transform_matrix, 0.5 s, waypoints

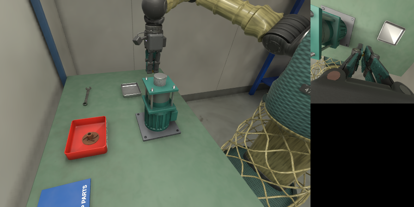R 606 -401 954, 0 0 -100, -12 -99 0, 8. Camera 869 151 1234, -37 -70 -61, -90 43 5
matrix: 0.993 -0.121 0.003 0.606 -0.121 -0.993 0.000 -0.401 0.002 -0.001 -1.000 0.954; gripper: 0.008

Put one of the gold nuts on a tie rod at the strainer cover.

matrix: 1.000 0.023 -0.002 0.600 0.023 -1.000 0.001 -0.322 -0.002 -0.001 -1.000 1.020; gripper: 0.000
